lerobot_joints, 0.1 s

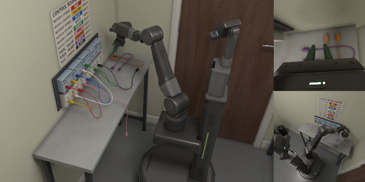R joints 35 42 53 13 66 -34, 608 -401 107, 39 -2 -92, -7 -100 -1, 25. Torso joints 274. Base. Camera -84 1382 1177, 22 -77 -60, -96 -29 1
{"j1.pos": 34.7, "j2.pos": 41.7, "j3.pos": 53.2, "j4.pos": 13.2, "j5.pos": 65.5, "j6.pos": -34.2, "grip.pos": 23, "t1.pos": 274.1, "forward.pos": 0.0, "left.pos": 0.0, "turn_left.pos": 0.0}

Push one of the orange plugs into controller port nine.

{"j1.pos": 36.6, "j2.pos": 46.7, "j3.pos": 49.1, "j4.pos": 13.3, "j5.pos": 65.1, "j6.pos": -35.8, "grip.pos": 23, "t1.pos": 274.2, "forward.pos": 0.1, "left.pos": 0.0, "turn_left.pos": 0.0}
